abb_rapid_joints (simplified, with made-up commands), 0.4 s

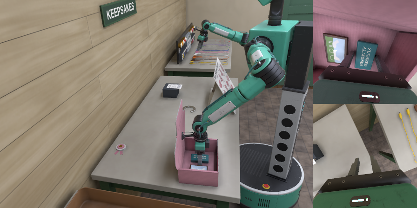R joints 64 39 -46 91 59 -102 31, 698 -288 272, 28 2 -96, 8 -100 1, 34. L joints 75 116 -120 98 91 -46 5, 159 726 15, 0 0 -100, 42 -91 0, 68. Torso joints 671. Base. Camera -300 1610 861, 56 -69 -46, -80 -59 -8
T_ROB_R: MoveAbsJ [63.9,39.1,-46.3,90.9,58.7,-101.6,31.2], v10, fine, tool0;
T_ROB_R: g_MoveTo 34.3;
T_ROB_L: MoveAbsJ [75.1,115.9,-120.3,98.5,90.9,-45.8,5.4], v10, fine, tool0;
T_ROB_L: g_MoveTo 67.6;
Set_torso [670.6];
Set_base [0.0,0.0,0.0];

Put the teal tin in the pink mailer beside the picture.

T_ROB_R: MoveAbsJ [63.9,39.2,-46.3,90.9,58.8,-101.6,31.2], v10, fine, tool0;
T_ROB_L: MoveAbsJ [73.8,118.3,-116.1,100.6,91.0,-49.0,5.1], v60, fine, tool0;
Set_base [0.1,-0.1,0.0];
